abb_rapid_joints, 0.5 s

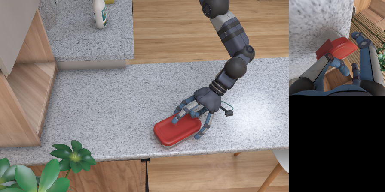R joints -24 29 37 70 -45 35, 426 -68 62, 20 -64 -75, 23 -71 67, 43, tips 0 27 97, 61 0 153, 0 86 147, -61 0 153. Torso joints 546. Base. Camera 936 -353 842, -64 15 -75, 23 97 0
MoveAbsJ [-24.0,29.3,36.6,70.4,-45.3,35.0], vmax, fine, tool0;
g_MoveTo 42.5;
Set_thumb [0.0,27.2,96.8];
Set_index [61.3,0.4,153.1];
Set_middle [0.0,85.7,146.7];
Set_ring [-60.7,0.0,153.5];
Set_torso [545.9];
Set_base [0.0,0.0,0.0];

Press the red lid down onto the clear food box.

MoveAbsJ [-24.0,27.5,42.5,73.6,-46.2,29.1], vmax, fine, tool0;
g_MoveTo 42.7;
Set_thumb [0.0,27.2,99.0];
Set_index [37.3,-0.6,152.6];
Set_middle [0.0,85.6,146.8];
Set_ring [-37.1,0.0,153.0];
Set_base [0.0,0.2,0.0];
